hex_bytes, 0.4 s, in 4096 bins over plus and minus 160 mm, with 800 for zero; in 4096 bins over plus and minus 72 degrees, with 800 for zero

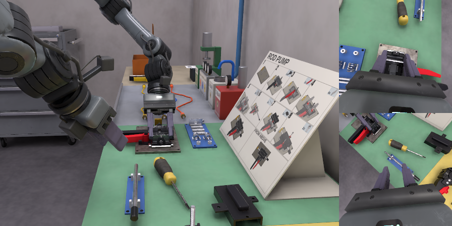R -114 244 588, 37 77 53, 82 0 -58, 36. L -26 347 877, 6 76 -64, -100 0 -8, 46. Base. Camera 388, 0 31 95, 100 0 0

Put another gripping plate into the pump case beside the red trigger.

8008008008008008009EA80080080080180480059C800800800
